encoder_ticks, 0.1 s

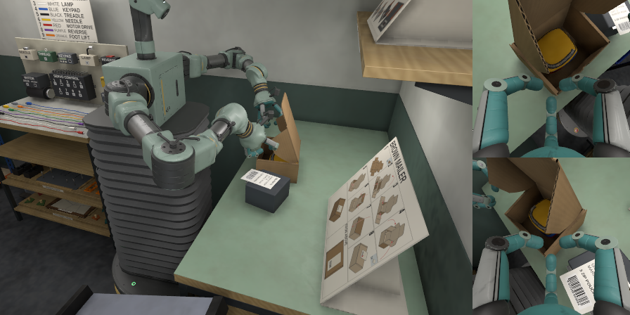R joints 80 47 -85 130 -136 58 -22, 468 -45 147, 39 63 -67, 26 -77 -58, 28, tips 0 -22 133, 20 11 133, -19 11 133. L joints 86 65 -90 130 -118 59 -49, 458 181 130, 37 -51 -78, -27 -86 43, 29, tips 0 22 133, 20 -11 132, -19 -11 133. Torso joints 316. Base. Camera 571 -1003 645, -19 85 -49, 98 22 1
2963,2588,1081,3530,505,2708,1797,28,0,-22,133,20,11,133,-19,11,133,3021,2792,1028,3522,703,2717,1496,29,0,22,133,20,-11,132,-19,-11,133,316,0,0,2048

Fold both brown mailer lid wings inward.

2980,2612,1082,3515,600,2698,1751,28,0,-23,132,20,11,132,-19,11,133,3030,2802,1029,3493,781,2731,1435,28,0,22,133,18,-10,133,-19,-11,132,316,0,0,2048
